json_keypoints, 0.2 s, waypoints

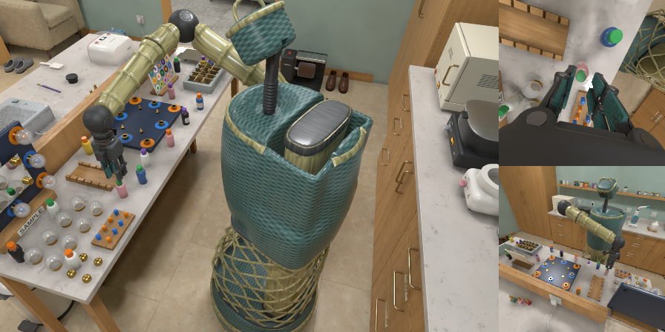R 435 365 127, 1 0 -100, -93 -38 -1, 30. Base. Camera -458 755 1015, 43 -57 -70, -78 -63 2
{"arm": {"points": [434.0, 364.8, 247.1, 458.1, 374.5, 127.3, 411.4, 355.6, 127.0]}, "base": [0.0, 0.0, 0.000]}

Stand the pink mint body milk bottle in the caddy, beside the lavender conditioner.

{"arm": {"points": [436.2, 365.8, 234.0, 459.2, 375.5, 113.9, 412.5, 356.5, 114.0]}}
